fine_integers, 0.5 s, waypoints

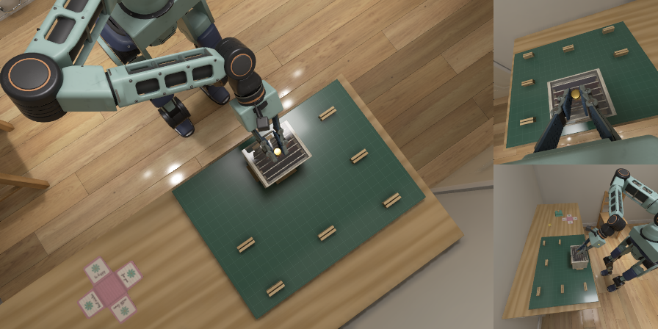R 529 -32 155, 61 -10 -79, -16 -99 0, 20. Base. Camera 597 -192 1070, -10 9 -99, 69 73 0
52934,-3234,15530,29096,-2308,10071,1985,0,0,0

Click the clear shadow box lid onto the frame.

52930,-3242,15940,29195,-2336,9806,0,0,-24,0
